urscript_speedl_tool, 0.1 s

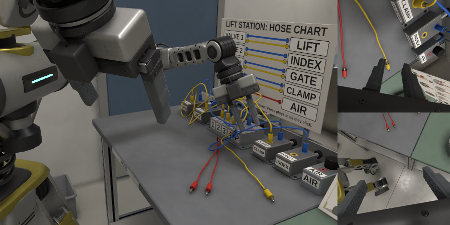R -57 114 362, 20 85 48, 89 5 -46, 100. L 211 293 744, 36 89 -28, 87 -43 -24, 30. Base. Camera 431, 0 33 94, 100 0 0

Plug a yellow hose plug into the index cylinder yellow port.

speedl(in_tool([0.000, 0.000, 0.000, 0.00, 0.00, 0.00]), a=5) # right
rq_move(23) # right
speedl(in_tool([-0.218, 0.081, 0.105, 0.68, -0.57, -1.20]), a=5) # left
rq_move(185) # left
set_base([0.000, 0.000, 0.00])
